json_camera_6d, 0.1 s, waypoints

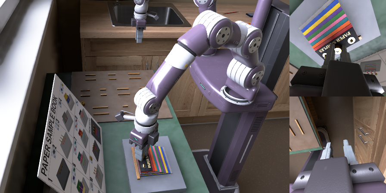R -33 -319 1482, -8 81 58, -19 -58 79, 32. L -10 195 902, -9 81 58, -56 44 -70, 18. Base. Camera 1555, 8 -81 -59
{"right": {"position": [-0.033, -0.319, 1.482], "rotation": [-0.979, 0.046, -0.197, -0.186, -0.584, 0.790], "gripper": 0.032}, "left": {"position": [-0.010, 0.195, 0.902], "rotation": [0.826, 0.384, -0.412, -0.556, 0.443, -0.703], "gripper": 0.018}, "base": [0.000, 0.000, 0.000]}

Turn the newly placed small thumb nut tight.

{"right": {"position": [-0.034, -0.319, 1.483], "rotation": [-0.979, 0.041, -0.200, -0.186, -0.583, 0.791], "gripper": 0.032}, "left": {"position": [-0.010, 0.195, 0.902], "rotation": [0.607, 0.506, -0.612, -0.790, 0.299, -0.536], "gripper": 0.000}, "base": [0.001, 0.000, 0.000]}
